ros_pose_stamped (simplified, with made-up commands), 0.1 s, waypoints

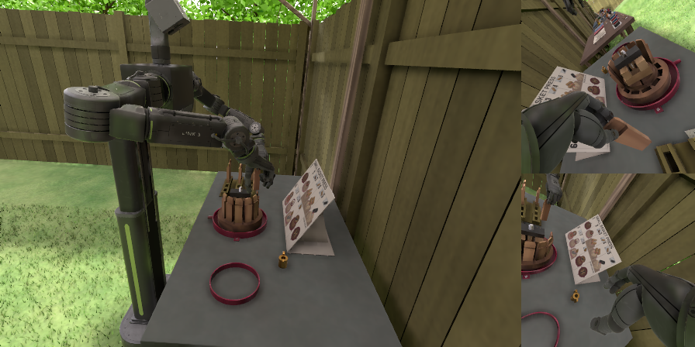R 433 -330 370, 0 0 -100, 76 65 1, 50, tips 13 8 105, 20 70 105, 5 71 105, -8 33 55, -17 32 50. L 416 264 193, 0 0 -100, -32 95 0, 5, tips 13 -31 104, 20 -49 105, 5 -48 105, -9 -35 50, -18 -35 45. Base. Camera 450 -1044 715, -1 92 -39, 100 4 5
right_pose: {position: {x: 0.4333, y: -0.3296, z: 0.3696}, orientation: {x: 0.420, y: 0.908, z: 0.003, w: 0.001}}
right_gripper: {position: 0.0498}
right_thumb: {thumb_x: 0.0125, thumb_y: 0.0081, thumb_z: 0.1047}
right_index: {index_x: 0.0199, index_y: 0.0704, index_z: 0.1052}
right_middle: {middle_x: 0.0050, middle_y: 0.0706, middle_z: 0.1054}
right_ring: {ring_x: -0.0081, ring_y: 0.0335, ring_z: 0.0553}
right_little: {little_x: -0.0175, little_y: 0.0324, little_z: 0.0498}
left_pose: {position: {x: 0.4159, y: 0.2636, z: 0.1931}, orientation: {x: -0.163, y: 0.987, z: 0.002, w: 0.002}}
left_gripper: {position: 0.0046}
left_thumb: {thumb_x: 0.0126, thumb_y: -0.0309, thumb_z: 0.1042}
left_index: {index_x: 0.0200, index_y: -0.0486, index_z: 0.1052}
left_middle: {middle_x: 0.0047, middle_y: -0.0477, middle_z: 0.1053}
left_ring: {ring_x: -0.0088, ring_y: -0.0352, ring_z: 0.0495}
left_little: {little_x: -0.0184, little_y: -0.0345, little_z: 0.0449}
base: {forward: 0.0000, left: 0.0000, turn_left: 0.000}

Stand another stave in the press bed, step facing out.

right_pose: {position: {x: 0.4330, y: -0.3294, z: 0.3697}, orientation: {x: 0.414, y: 0.910, z: 0.003, w: 0.002}}
right_gripper: {position: 0.0505}
right_thumb: {thumb_x: 0.0125, thumb_y: 0.0083, thumb_z: 0.1047}
right_index: {index_x: 0.0199, index_y: 0.0706, index_z: 0.1052}
right_middle: {middle_x: 0.0059, middle_y: 0.0708, middle_z: 0.1054}
right_ring: {ring_x: -0.0081, ring_y: 0.0335, ring_z: 0.0555}
right_little: {little_x: -0.0181, little_y: 0.0324, little_z: 0.0492}
left_pose: {position: {x: 0.4269, y: 0.2183, z: 0.1965}, orientation: {x: 0.020, y: 1.000, z: 0.001, w: 0.001}}
left_gripper: {position: 0.0000}
left_thumb: {thumb_x: 0.0137, thumb_y: -0.0369, thumb_z: 0.1025}
left_index: {index_x: 0.0199, index_y: -0.0464, index_z: 0.1051}
left_middle: {middle_x: 0.0051, middle_y: -0.0449, middle_z: 0.1040}
left_ring: {ring_x: -0.0080, ring_y: -0.0345, ring_z: 0.0504}
left_little: {little_x: -0.0180, little_y: -0.0336, little_z: 0.0457}
base: {forward: 0.0001, left: 0.0000, turn_left: 0.000}
